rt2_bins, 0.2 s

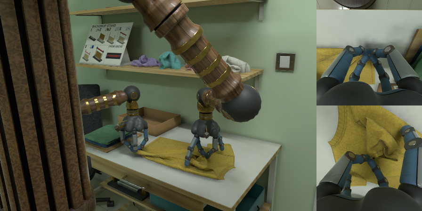R 591 -184 39, 0 0 -100, 26 96 0, 0, tips 0 -11 175, 116 0 177, 0 6 173, -116 0 177. L 465 142 37, 0 0 -100, -70 71 0, 5, tips 0 12 175, 13 0 174, 1 -12 174, -13 0 174. Base. Camera -436 -726 617, 75 59 -28, 61 -79 -4

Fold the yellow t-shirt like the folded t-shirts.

0 136 128 128 128 128 128 255 128 128 128 128 128 128 128 128 128 128 128 128 130 129 128 128 128 128 255 128 128 128 128 128 128 128 128 128 128 128 128 128 128 128
